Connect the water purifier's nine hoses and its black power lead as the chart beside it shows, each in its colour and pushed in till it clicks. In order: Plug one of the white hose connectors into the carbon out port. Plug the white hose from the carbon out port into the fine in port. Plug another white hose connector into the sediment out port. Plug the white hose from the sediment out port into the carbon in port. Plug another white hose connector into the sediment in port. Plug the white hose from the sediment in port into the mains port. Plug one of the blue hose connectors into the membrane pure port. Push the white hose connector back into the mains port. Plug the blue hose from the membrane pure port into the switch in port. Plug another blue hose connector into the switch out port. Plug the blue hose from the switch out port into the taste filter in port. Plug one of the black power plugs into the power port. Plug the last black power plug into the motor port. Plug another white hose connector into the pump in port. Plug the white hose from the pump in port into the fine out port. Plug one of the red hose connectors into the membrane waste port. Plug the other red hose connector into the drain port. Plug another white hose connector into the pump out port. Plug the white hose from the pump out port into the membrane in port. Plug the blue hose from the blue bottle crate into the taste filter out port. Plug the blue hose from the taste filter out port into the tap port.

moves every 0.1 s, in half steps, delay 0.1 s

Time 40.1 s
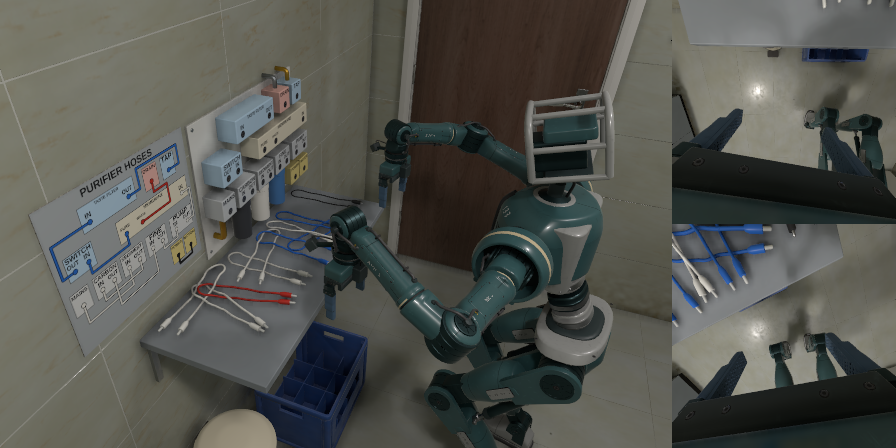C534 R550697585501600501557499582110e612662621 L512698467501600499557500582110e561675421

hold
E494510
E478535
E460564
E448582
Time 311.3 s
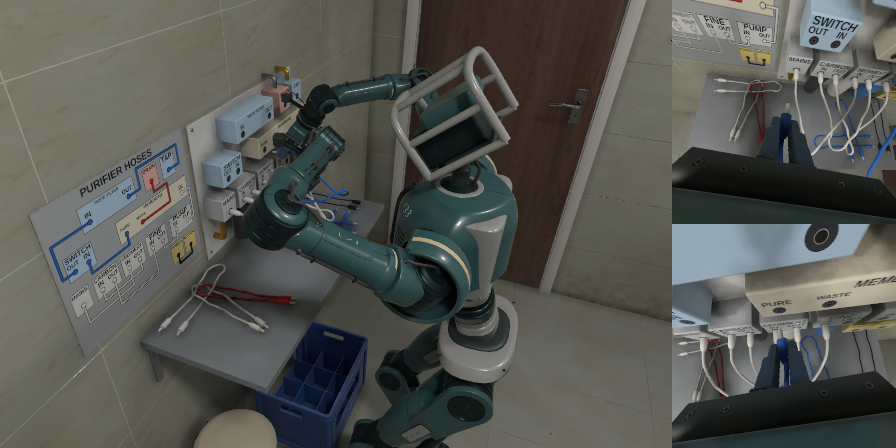C534 R465657579442580516528501596013e563616603 L471654511446578531550500587013e480610421

R490498502501510504500
R488500503501510504500
R487500505501508504500
R485500506501506502500
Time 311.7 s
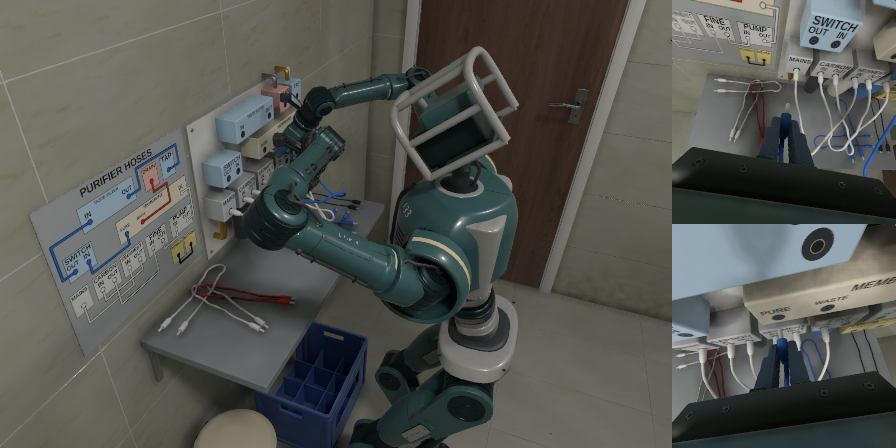C534 R462657579442578522535500594013e561615601 L471654511446578531550500587013e480610421

R487498505
R487498505
R487498505501500502500
R489500504
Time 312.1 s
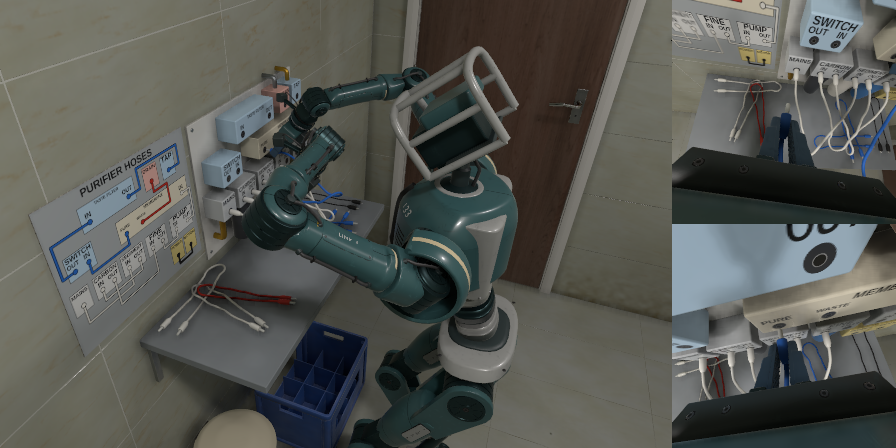C534 R459657581442578523537500593013e558615601 L471654511446578531550500587013e480610421

hold
hold
R498500501
hold
hold
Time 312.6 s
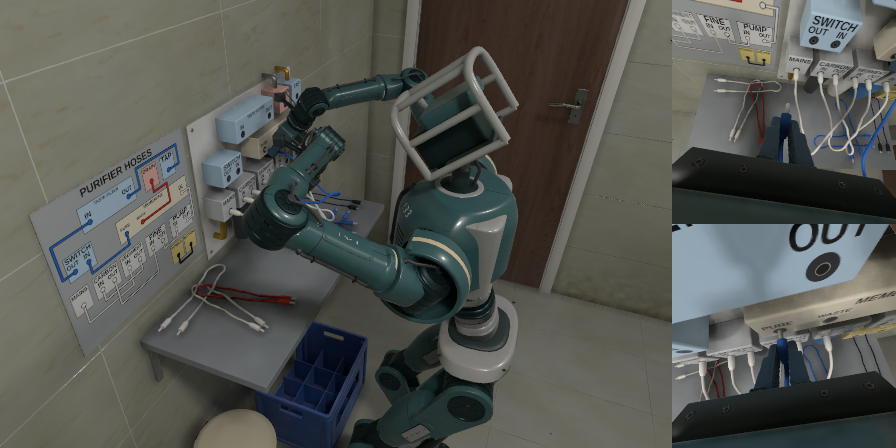C534 R458657581441578523537500593013e558615601 L471654511446578531550500587013e480610421

hold
hold
R494498502
R489498504
R483498507
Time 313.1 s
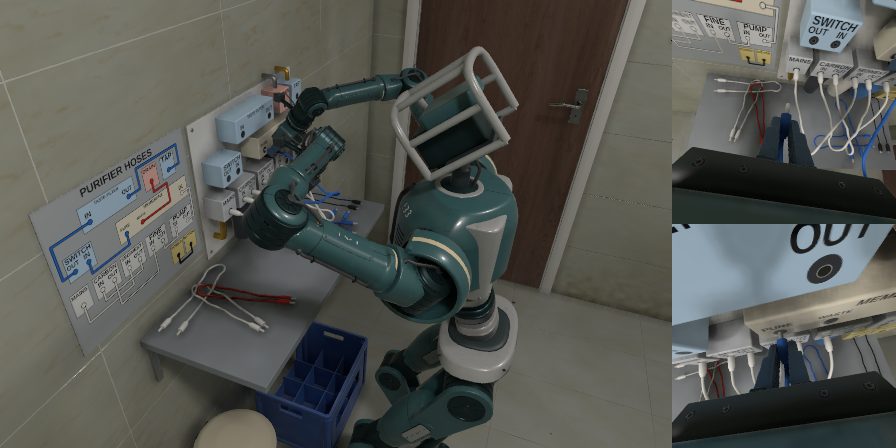C534 R458657581442578523537500593013e558615600 L471654511446578531550500587013e480610421

R481498507
R481498507
R478498509
hold
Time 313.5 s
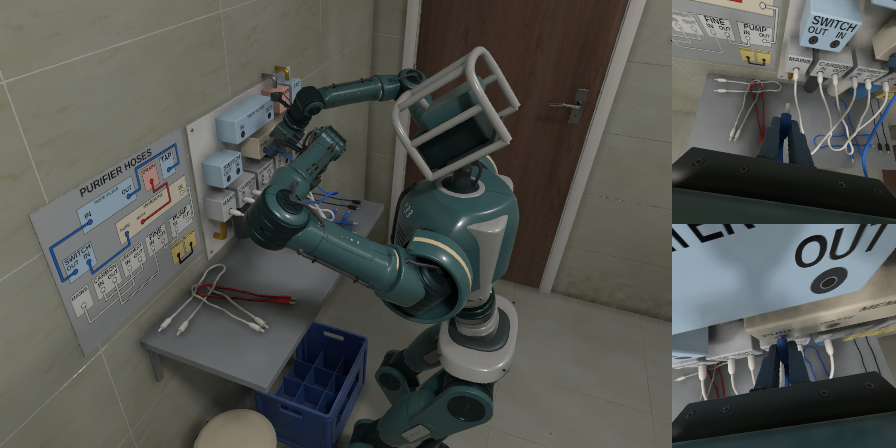C534 R456657582443578523538500593013e556615600 L472654511446578531550500587013e481610421

R483498507
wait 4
R481498507
R480498508
Re495494493
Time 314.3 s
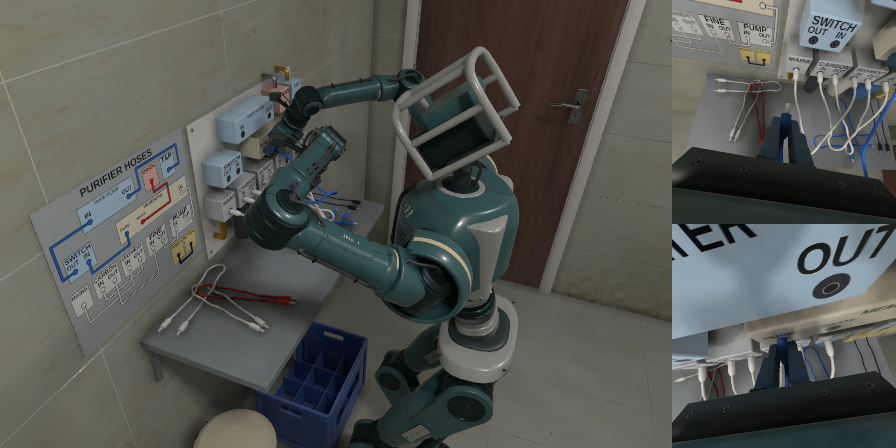C534 R455657582443579523538500593013e555616599 L472654511446578531550500587013e481610421

hold
hold
hold
hold
hold
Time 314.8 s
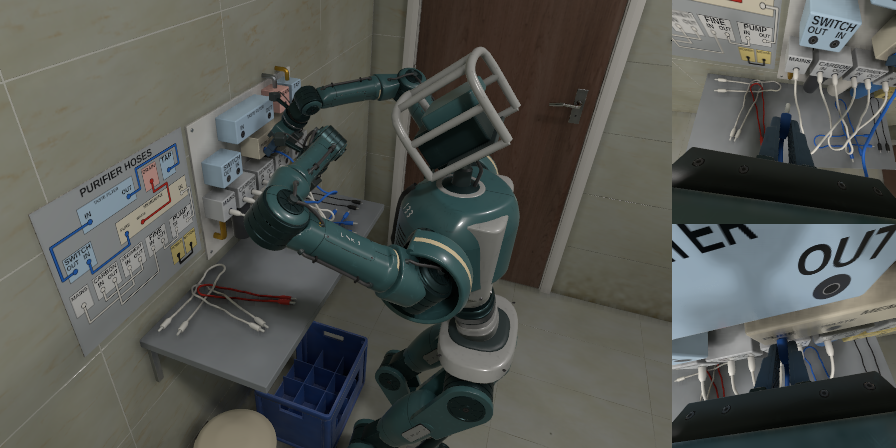C534 R455657582443579523538500593013e555615599 L472654511446578531550500587013e481610421

R483498507
R487498505
R493498503
R496498501
R499498498
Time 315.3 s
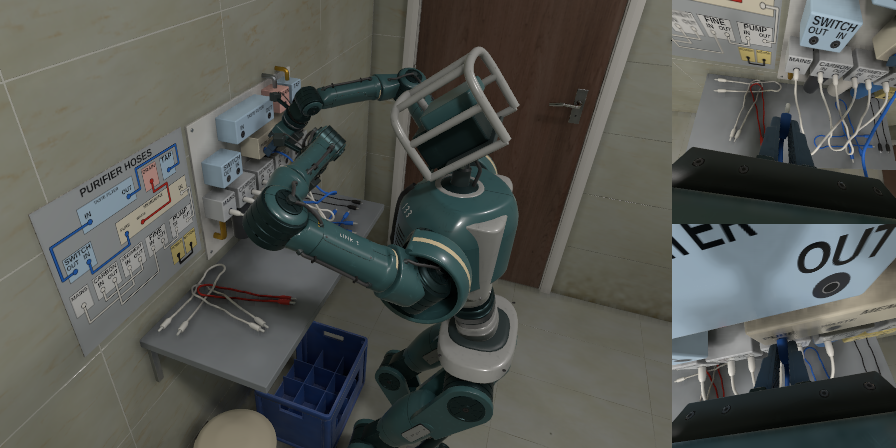C534 R455657582442578523538500593013e556615599 L471654511446578531550500587013e480610421

R503498497
hold
hold
hold
hold
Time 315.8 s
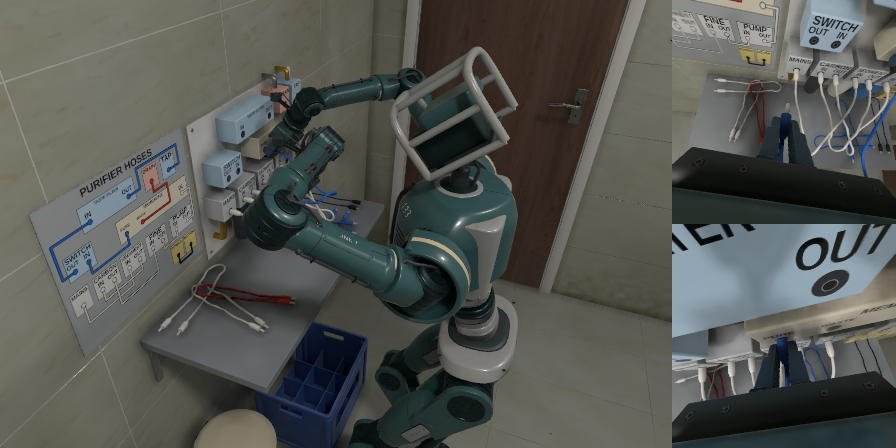C534 R455657582441577524538500593013e556615600 L471654511446578531550500587013e480610421

hold
R502498499500498500515
R500500500
hold
R502500499 L499500503
R511488496499500498500 L495502515
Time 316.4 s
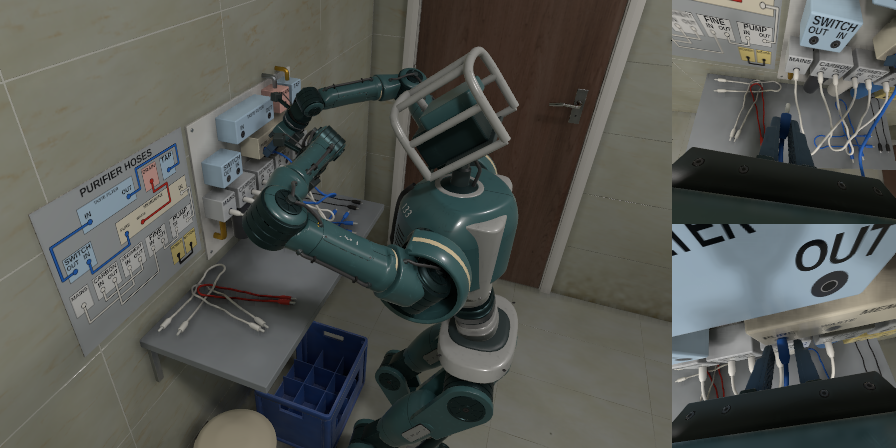C534 R455657582441577523537500593028e556615600 L471654511446578531550500587013e481610421

R522472491 L492504529
R532460487499498496500 L488506546e498496544
R542456486498498494500 L483506561e498496555
R558462488496498491500 L479506573e498502565
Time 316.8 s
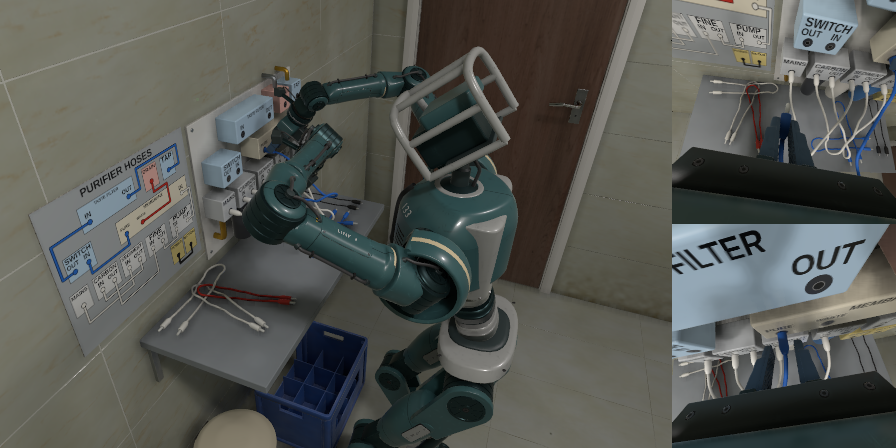C534 R461651580442579522536500593028e561612600 L469655518446578531550500587013e480609430

R572472493495496487500 L478508580e499508574
R590492503493494481500 L472510582e502512575
R600514512490492476500 L469512579e502514570
R600534514490492474500 L461512563
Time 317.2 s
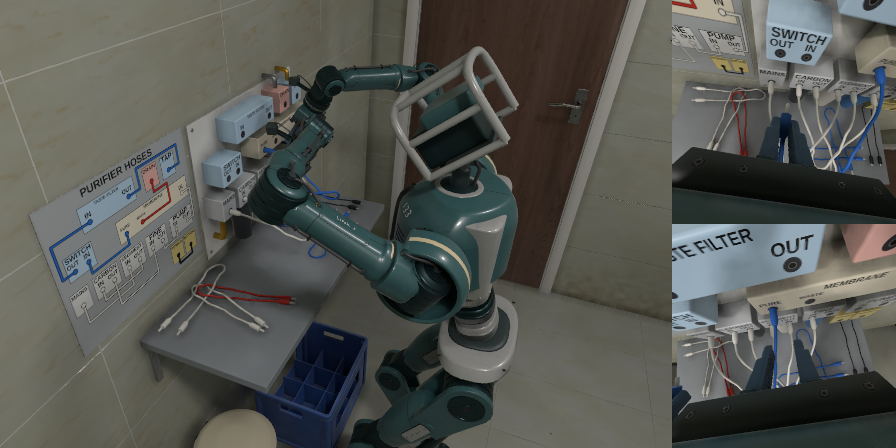C534 R475646579448584518534500594028e569612603 L464657533446579531550500587013e480611442

R596546513492492475500 L456514546
R591558513493492477500 L459512527501502502500
R587566513494492479500 L469510514
R582572510494494479500e550546519 L481504507
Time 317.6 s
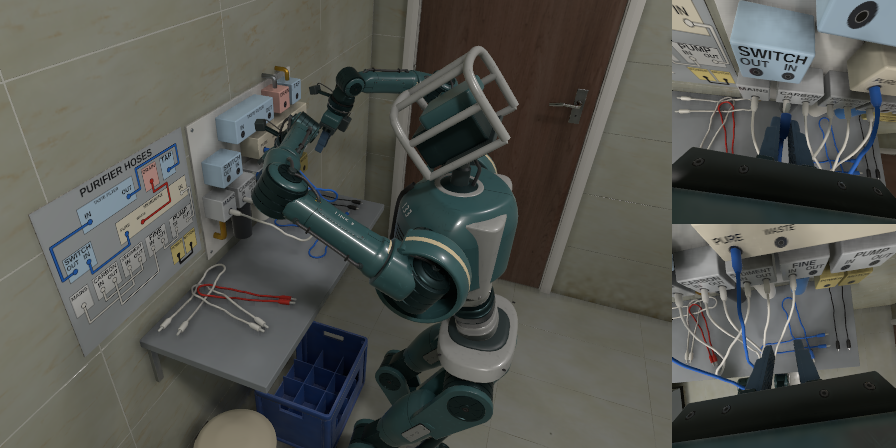C534 R495655582462592510528501596028e581620609 L456660544446578531550500587013e479615452

R575574511494494481500e551544514 L491502504
R566568510495494483500 L496500501
R559562509496496484500
R545550506497496488500
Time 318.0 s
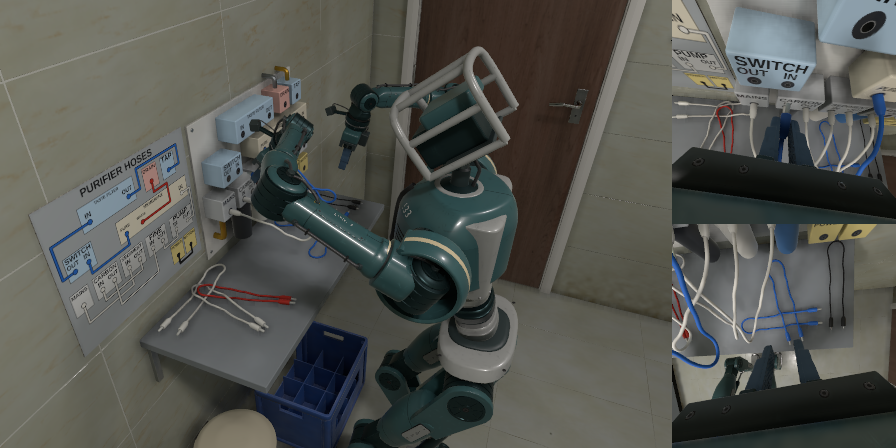C534 R513672585476597505523501597028e594633613 L453660545446578532550500586013e479616452

R532536504499498492500
R518520502500498494500
hold
R500500500
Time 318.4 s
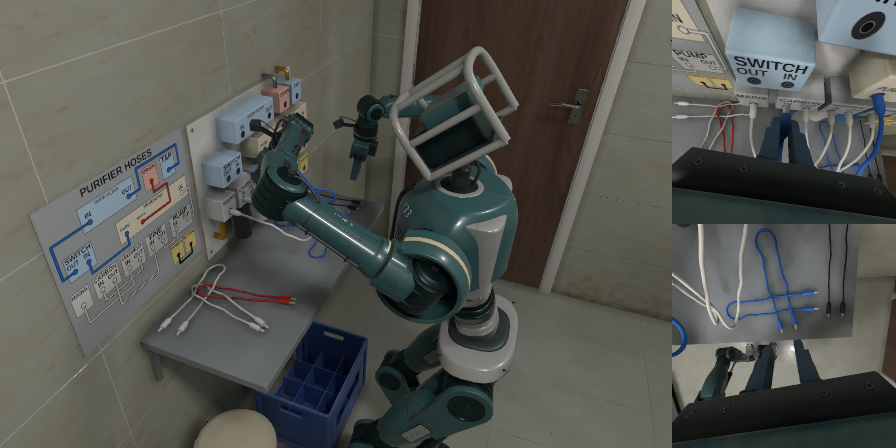C534 R519679586481598503521501598028e597637614 L453660545446578531550500586013e479616452

hold
L500500500
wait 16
L496500501500496500500
L493500503500492500500
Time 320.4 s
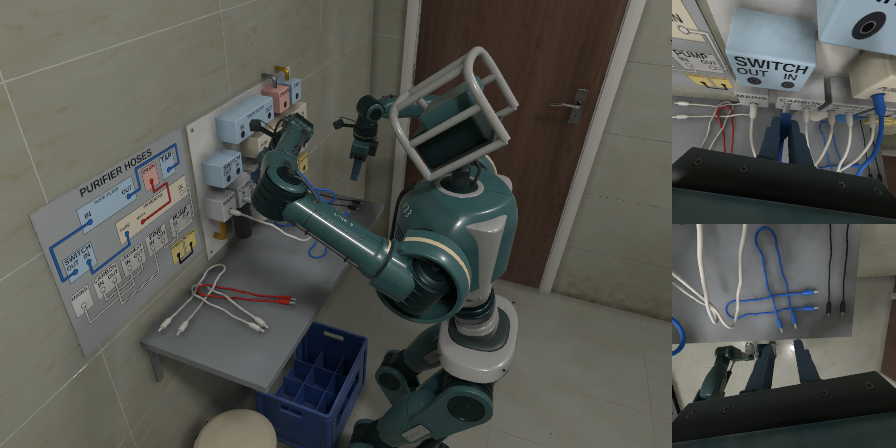C534 R519679586482598504521501598028e596637614 L453660545446578531550500587013e479616452

L491500506500490500500
L491498506500490500500
L490498506500488500500
L489498504500490500500
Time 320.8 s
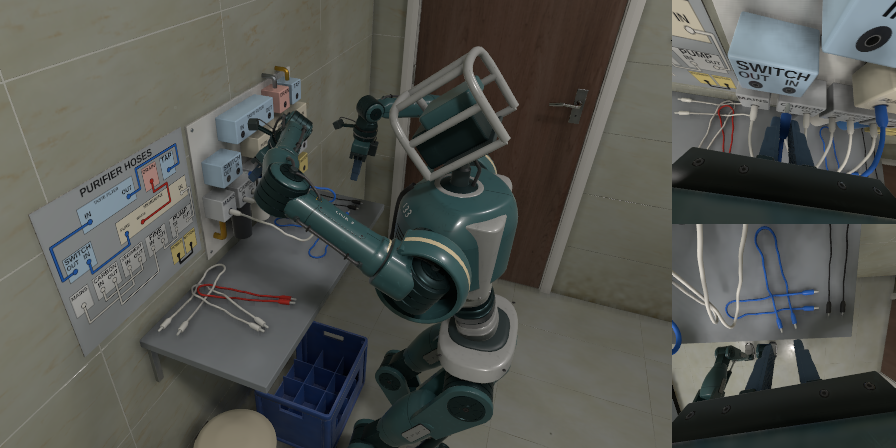C534 R519679586482598504521501598028e596637614 L451660546444578527543500590013e480616455

L487500505500492500500
L487500505500494500500
L488500507
L488498507
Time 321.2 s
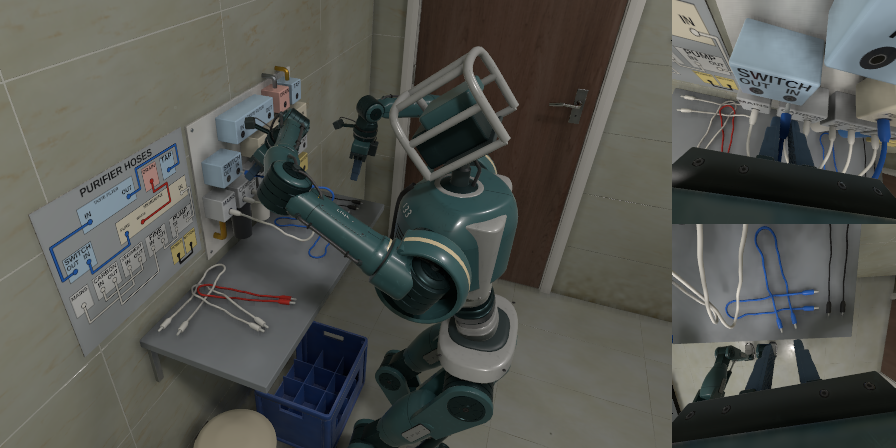C534 R519679586482598504521500598028e596636614 L448660547442578524538500592013e481617459

L487500505
L489500504
L493500503
hold
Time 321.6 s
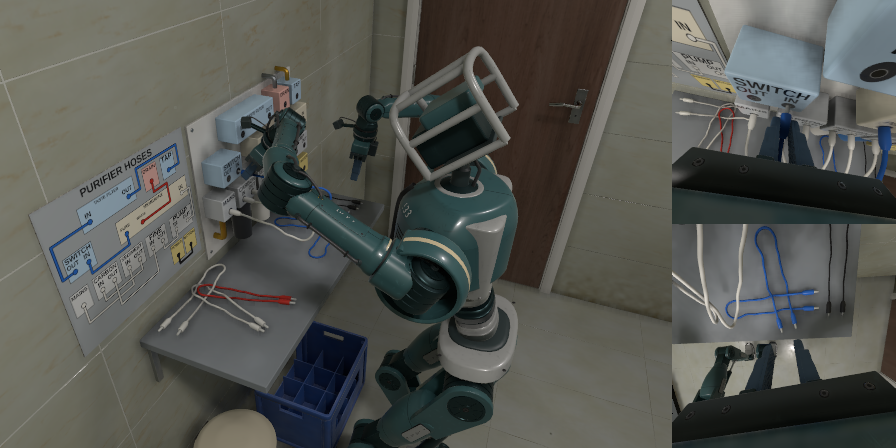C534 R519679586481598504521500598028e596637614 L446660548443578524538500592013e481618460

hold
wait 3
L493498503
L487498505e504496505
L481498507
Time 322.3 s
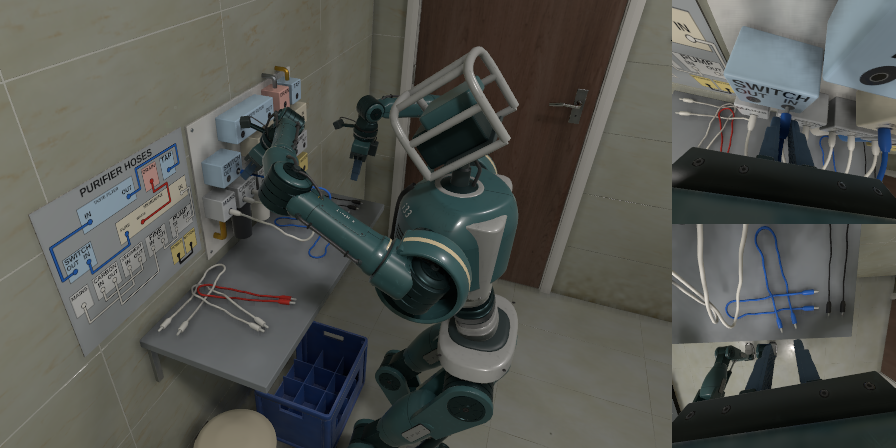C534 R519679586481598504521500598028e596636614 L445660549443579524538500592013e481618461

L481498507
L480498508
L476498510
hold
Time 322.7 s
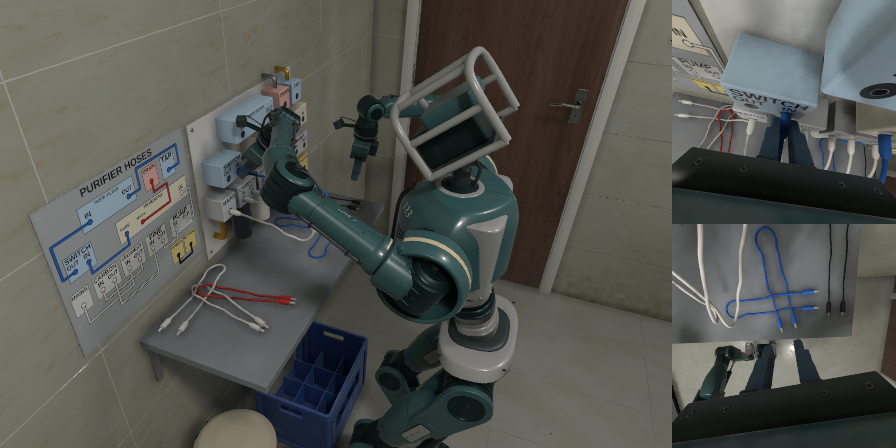C534 R519679586481598504521500598028e596636614 L443660549443579523538500592013e481619462

hold
L481500506
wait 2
L485500506
L489500504
L493500503
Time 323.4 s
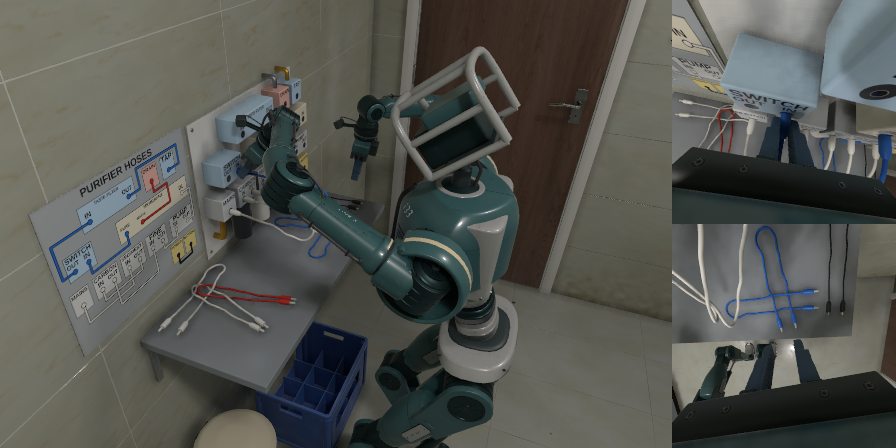C534 R519679586481598504521500598028e596636614 L443660549443579523538500592013e481619462

L496500501
L500500500
L504498499
L504498499501500502500
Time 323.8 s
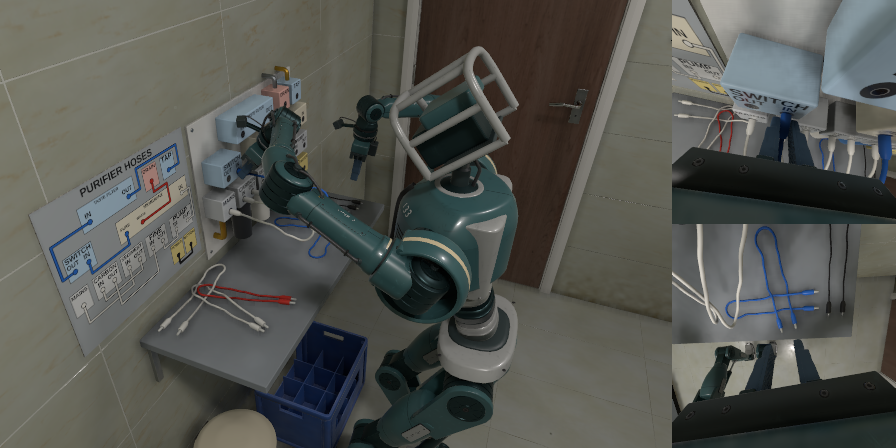C534 R518679586482598504521501598028e596636614 L443660549443578524538500592013e481618461

hold
hold
L502500499500500500515
L500500500
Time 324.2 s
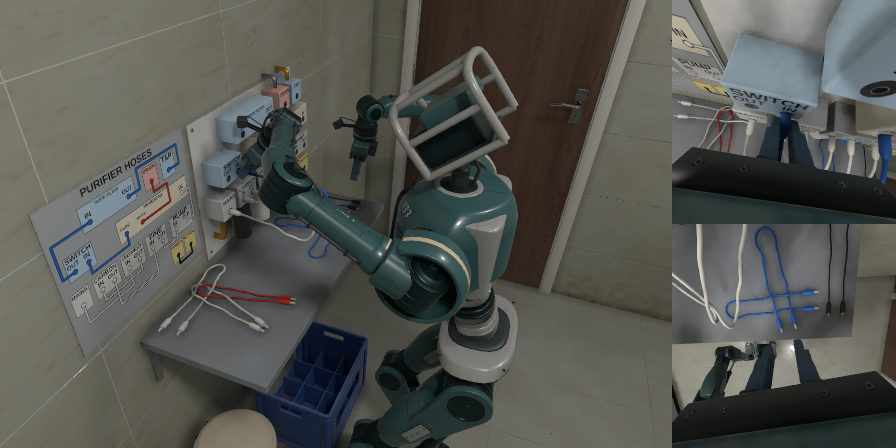C534 R518679586482598503521501598028e596636614 L444660549442578524538500592017e481618461

hold
L502498499
L511488496499500498500
L523472489
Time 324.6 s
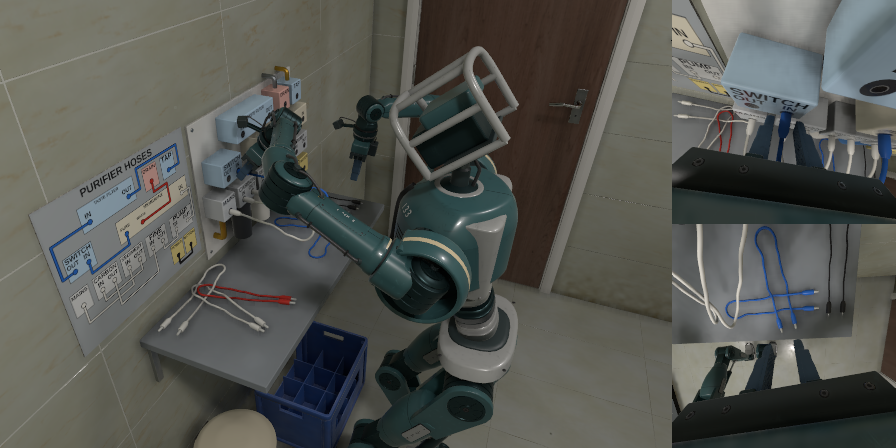C534 R518679586482598503521501598028e596636614 L444659549443578524538500592028e481618461

L533460485499500496500
L539454478498502494500
L538458461498502494500e505468464
L534468439497502493500e499470442
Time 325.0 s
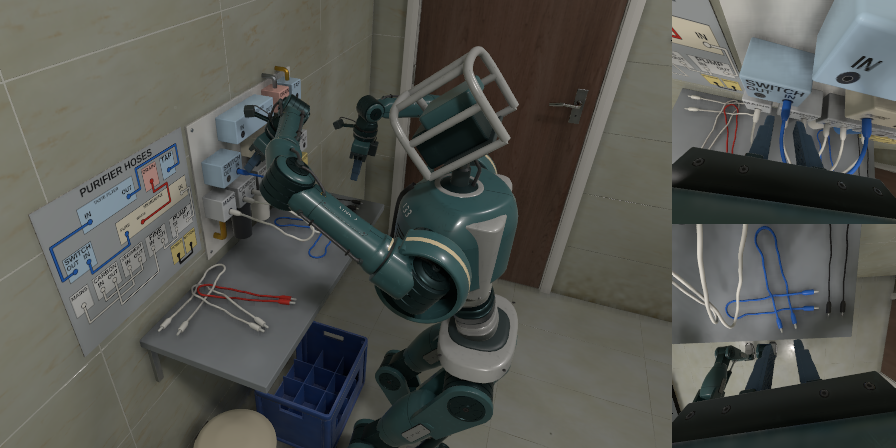C534 R519679586482598503521501598028e596636614 L452650544445580523539500592028e482612456

L522488414496502489500e486484422
L512504400495504487500e480498407
L507510394493504488500e482504402
L507512394493504488500e487508404
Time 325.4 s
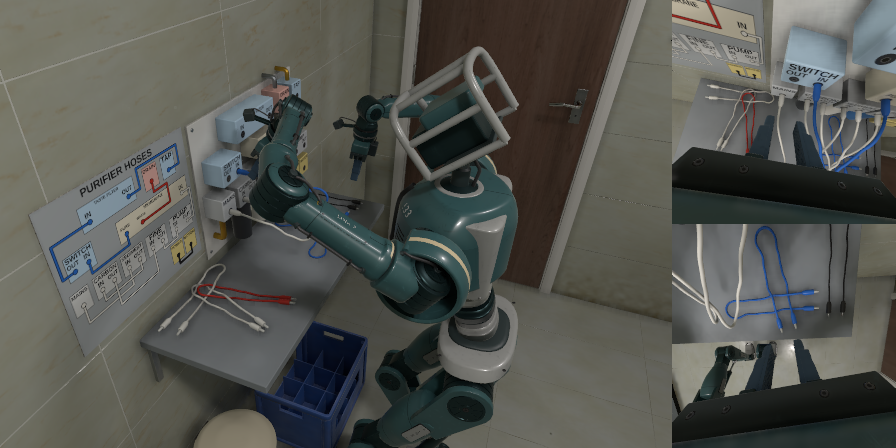C534 R518679586482598503521501598028e596637614 L456649524452585522541500591028e479610437

L507516394493502488500
L507520394493502488500
L508526396495504487500
L508532396495504487500
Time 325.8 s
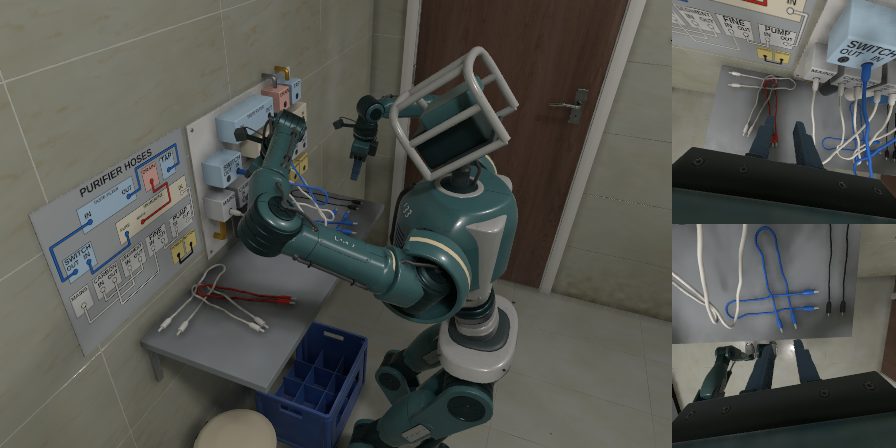C534 R519679586481598503521501598028e597637614 L458653501460590520544500590028e478615416

L507536398493502488500e511532409
L505538399493502488500e518532415
L506542401493504488500e522538416
L508546400493504488500
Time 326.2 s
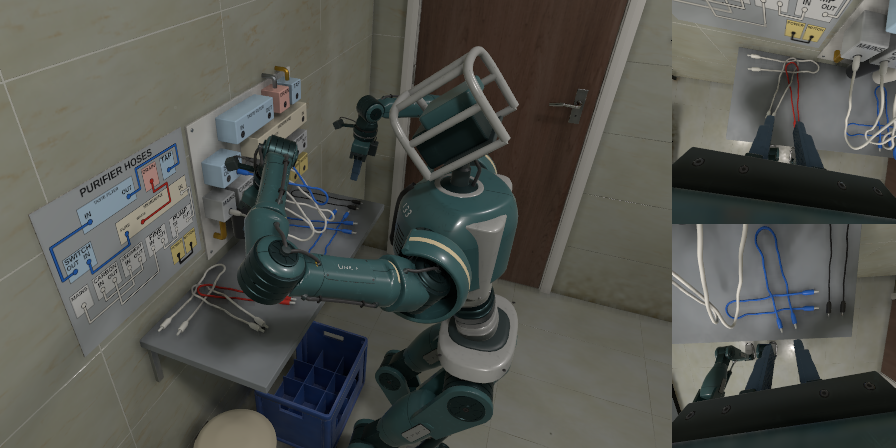C534 R519679586481598503521501598028e597637614 L460661480468593517546499589028e482623396

L506546403494502490500
L507548405494502490500
L507550405492502490500
L506550407492504490500
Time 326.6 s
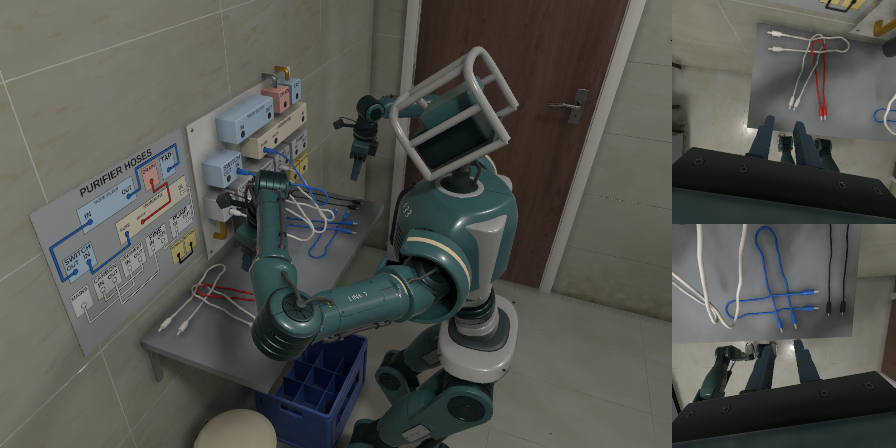C534 R519679586481598503521501598028e597637614 L461671459476596513548500588028e490634380

L505548416494502490500
L506542424494502491500
L504532440495502493500
L504524455496502495500
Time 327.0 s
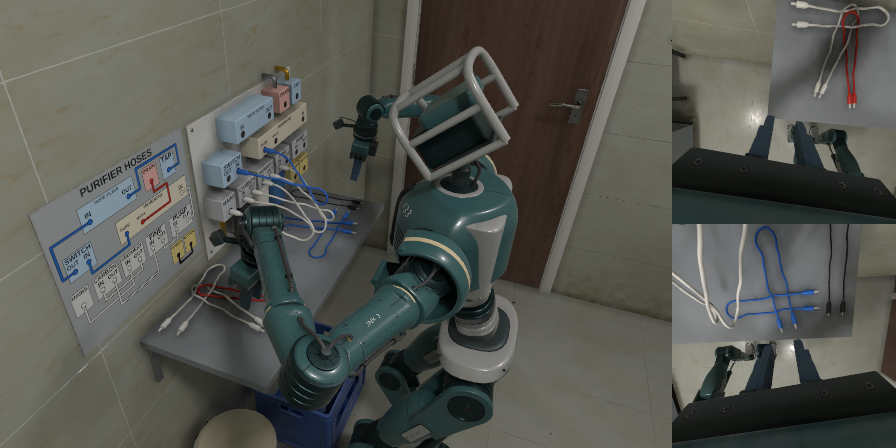C534 R519679586481598503521501598028e597637614 L463680443482598510550500587028e500643369

L502514478
hold
L500500500
hold
hold
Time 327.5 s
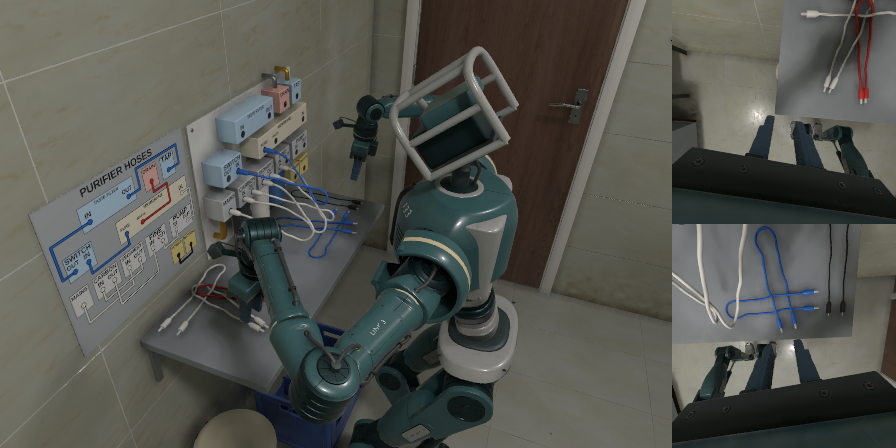C534 R519679586481598504521501598028e596637614 L463682440483598509550500587028e502645367

B500498500
B499494500
B498490499
B497486499
B496482499
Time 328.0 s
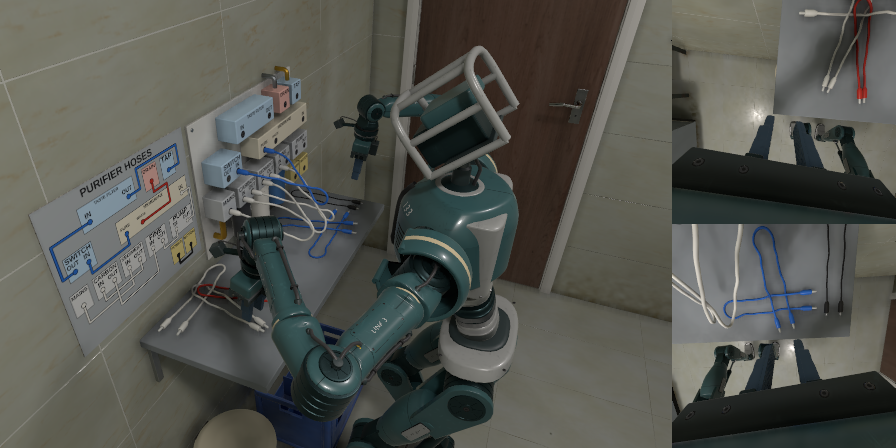C534 R520679588482598504521500598028e598636616 L464682442483598510550500587028e503645369

B496479499
B495476499
B495472499
B494469499
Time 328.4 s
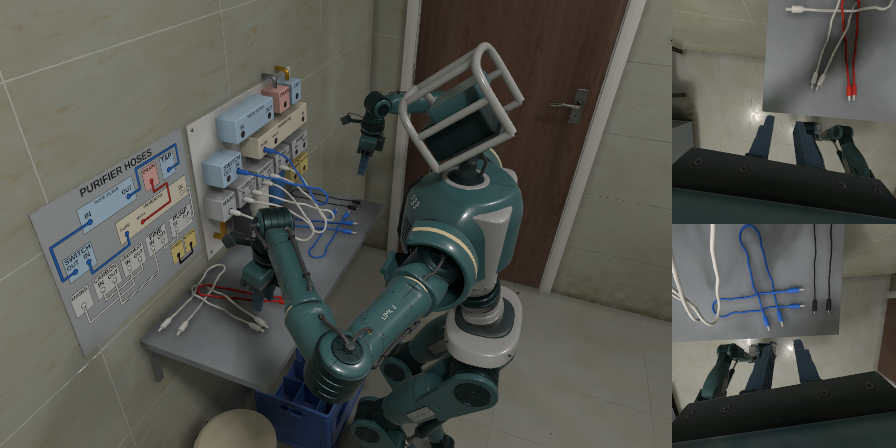C534 R525679596482598504522500598028e603636623 L469682450483598510550500586028e507645377

B493467499
B493466498
B493464498
B493462498
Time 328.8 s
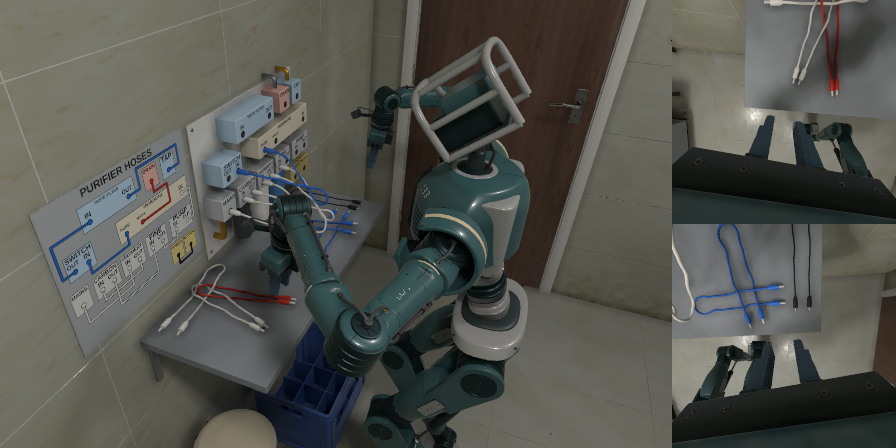C534 R533679608482598504522500598028e611636635 L476682462483598510551500586028e514645389

B492461498
B492461498
B492462499
B493462499
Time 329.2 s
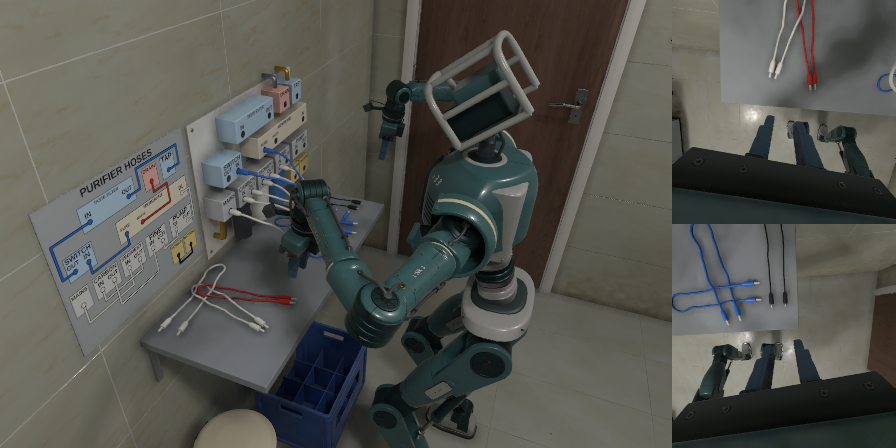C534 R543679622482598504523501597028e621636649 L485682477483598510551500586028e523645404

B493463498
B493464498
B493466498
B494468499
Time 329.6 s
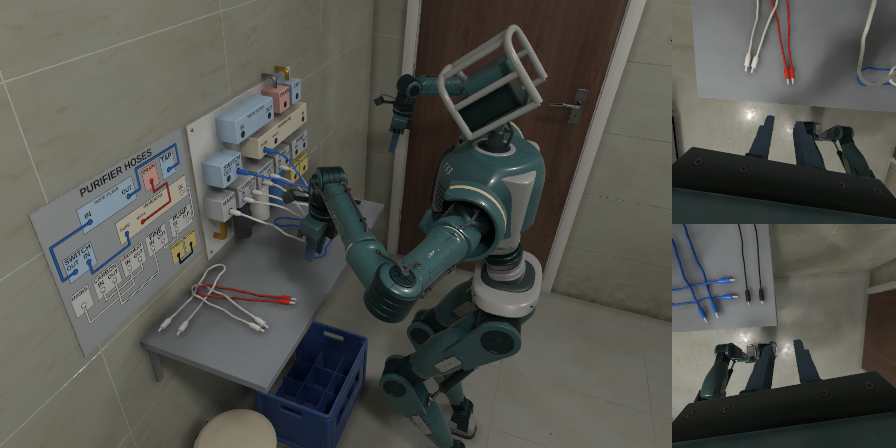C534 R552679636482598504523501597028e631637663 L494682491483598510551500586028e531645418

B494471499
B495474499
B495477499
B496480499
